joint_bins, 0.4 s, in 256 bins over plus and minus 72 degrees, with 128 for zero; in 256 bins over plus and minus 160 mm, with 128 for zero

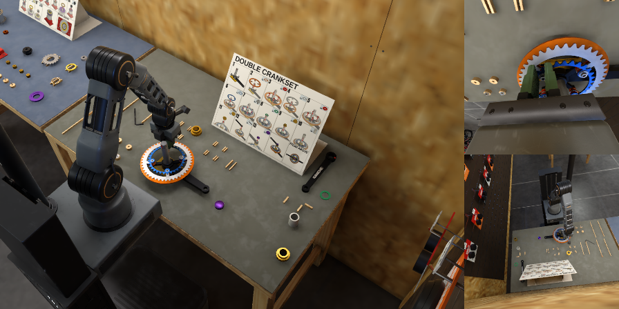R joints -10 26 128 0 25 6, 403 62 76, 0 0 -100, 7 -100 0, 14. Torso joints 584. Base. Camera -302 -723 1273, 51 36 -78, 58 -82 0

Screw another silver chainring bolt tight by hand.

125 127 130 128 127 44 39 128 128 128 128
